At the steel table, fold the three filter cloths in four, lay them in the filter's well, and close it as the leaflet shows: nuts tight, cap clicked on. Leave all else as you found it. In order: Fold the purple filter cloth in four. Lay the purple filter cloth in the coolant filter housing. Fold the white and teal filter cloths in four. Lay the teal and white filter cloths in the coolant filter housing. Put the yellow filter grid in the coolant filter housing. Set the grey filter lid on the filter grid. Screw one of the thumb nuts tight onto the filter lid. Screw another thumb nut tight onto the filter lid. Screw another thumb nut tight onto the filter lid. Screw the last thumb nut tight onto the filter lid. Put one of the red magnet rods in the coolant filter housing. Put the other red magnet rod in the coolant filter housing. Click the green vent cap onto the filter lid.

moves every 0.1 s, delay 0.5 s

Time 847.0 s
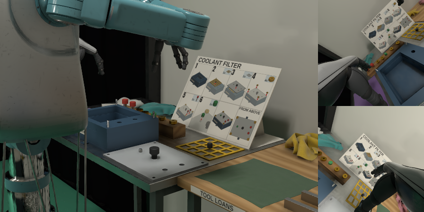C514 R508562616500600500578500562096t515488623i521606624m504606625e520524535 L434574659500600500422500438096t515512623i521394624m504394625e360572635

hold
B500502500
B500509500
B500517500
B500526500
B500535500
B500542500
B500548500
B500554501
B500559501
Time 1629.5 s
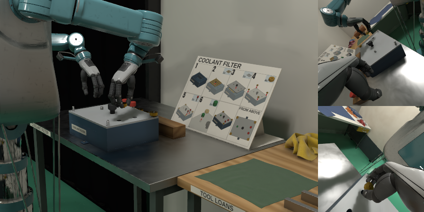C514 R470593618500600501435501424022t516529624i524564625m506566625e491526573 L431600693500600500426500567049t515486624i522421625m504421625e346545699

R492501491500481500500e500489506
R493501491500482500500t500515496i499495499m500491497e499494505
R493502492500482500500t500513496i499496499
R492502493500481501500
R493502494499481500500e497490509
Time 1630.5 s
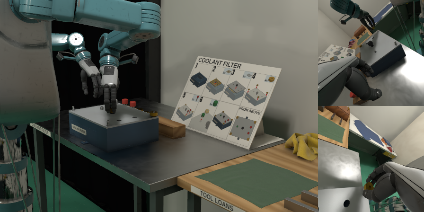C514 R462594608500600501497501400021t515529624i524564625m506567625e490522577 L431600693500600500426500567049t515486624i522421625m504421625e346545699

hold
hold
R501504501
R502507502
R501508501
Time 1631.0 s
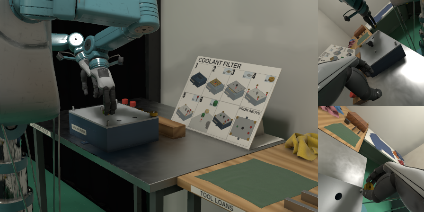C514 R459595605500600500531500405021t515529624i524564625m506567625e489518580 L431600693500600500426500567049t515486624i522421625m504421625e346545699

R500507500
R500506500
R500504500
R500503500
R500503500
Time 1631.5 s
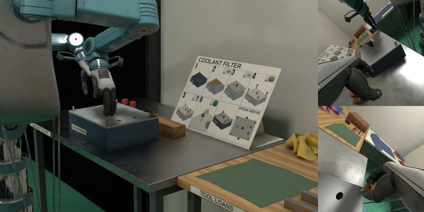C514 R459596605500600500531500405022t514528624i524563625m506566625e489519580 L431600693500600500426500567049t515486624i522421625m504421625e346545699

R500503500
R500503500
R500503500
R500503500t501515496m500490496
Rt502517495i499495499
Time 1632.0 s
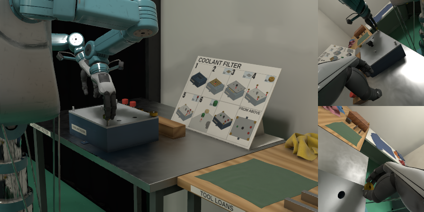C514 R459599605500600500531500405022t514528624i524563625m506566625e488521581 L431600693500600500426500567049t515486624i522421625m504421625e346545699

R500503500t502519494i499494498m500489496
hold
hold
R500501500
R501499499
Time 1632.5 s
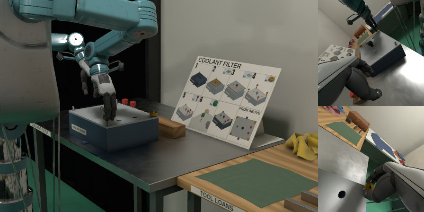C514 R459600605500600500531500405021t514528624i524563625m506566625e488521581 L431600693500600500426500567049t515486624i522421625m504421625e346545699

hold
Rt501515495i499496499m500490496
R500500499t500512497i500497500m500491497
R500501499
R500502500
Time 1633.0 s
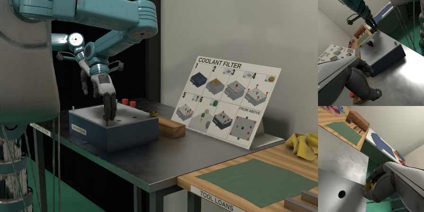C514 R459600605500600500531500405021t515529624i523563624m506566625e488521581 L431600693500600500426500567049t515486624i522421625m504421625e346545699

R500502500i499497499
R500502500
hold
hold
hold
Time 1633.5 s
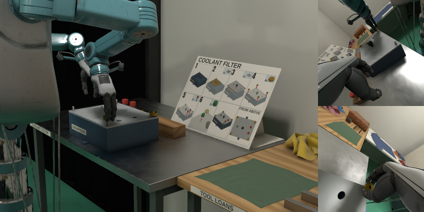C514 R459601605500600500531500405021t515528624i524563625m506566625e488521580 L431600693500600500426500567049t515486624i522421625m504421625e346545699

R500501500
R500503500
R500504500
R500503500
R500503500
R500503500
R500503500
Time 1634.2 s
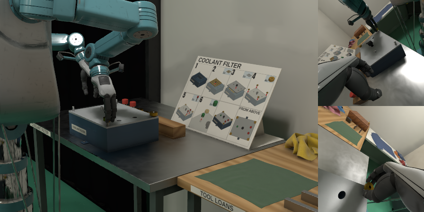C514 R459601605500600500531500405022t515528624i524564625m506566625e488522580 L431600693500600500426500567049t515486624i522421625m504421625e346545699

R500503500
hold
R500503500t500514496i499496499
Rt501516495i499495498m500490496
Rt501518494i499494498m500489495
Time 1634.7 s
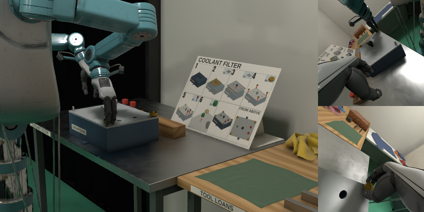C514 R459603605500600500531500405022t515528624i524564625m506566625e488523581 L431600693500600500426500567049t515486624i522421625m504421625e346545699

Rt501519494
Rm500489496
R499502500500501500500t501521493i499493498m500488496
R499502500500508500500t501523492i499492497m500487495
R499502500500515500500m500486495
R500502499500518500500
R500502499501519500500
R499502499501519500500t502523492i498493498e504502493
